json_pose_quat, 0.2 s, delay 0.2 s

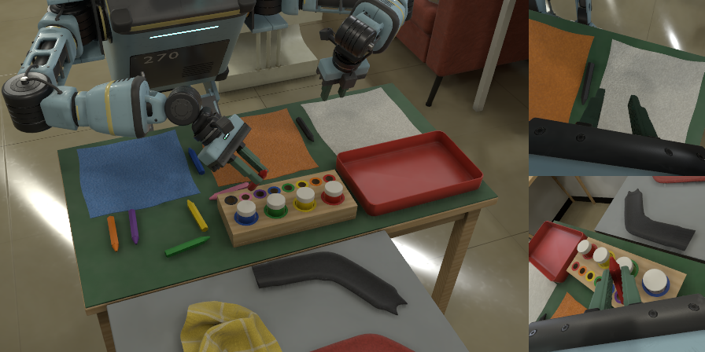R 627 31 888, 49 59 -64, 62 -75 -21, 15. L 387 316 870, -34 0 -94, 0 100 -1, 37. Base. Camera 1518 -305 1731, -70 27 -67, 35 94 1
{"right": {"position": [0.627, 0.031, 0.888], "rotation": [0.230, -0.866, -0.266, -0.354], "gripper": 0.015}, "left": {"position": [0.387, 0.316, 0.870], "rotation": [0.175, -0.003, -0.985, 0.002], "gripper": 0.037}, "base": [0.000, 0.000, 0.000]}

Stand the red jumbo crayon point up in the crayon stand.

{"right": {"position": [0.615, 0.110, 0.899], "rotation": [0.272, -0.786, -0.329, -0.448], "gripper": 0.010}}
